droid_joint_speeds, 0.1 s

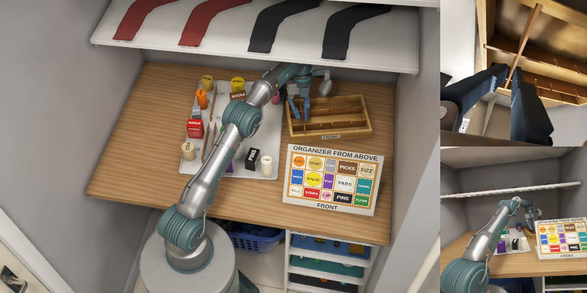R joints 20 56 42 -17 101 142, 627 -286 52, -40 -16 -90, 32 -95 2, 12. Torso joints 12. Base. Camera -626 -467 1526, 56 25 -79, 29 -95 -9

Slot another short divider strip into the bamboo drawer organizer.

[-0.06, -0.32, 0.53, -0.19, -0.45, -0.23, 0.87, 0.000, 0.000, 0.000, 0.00]
